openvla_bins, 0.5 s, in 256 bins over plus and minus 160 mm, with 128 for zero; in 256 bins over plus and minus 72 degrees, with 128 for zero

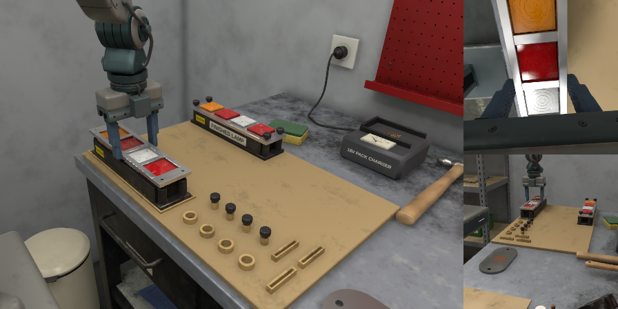R -188 -17 725, -3 87 49, 74 -31 60, 67. Base. Camera 415, 5 -88 -48

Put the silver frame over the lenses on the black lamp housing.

128 131 130 126 128 128 132 128 128 128
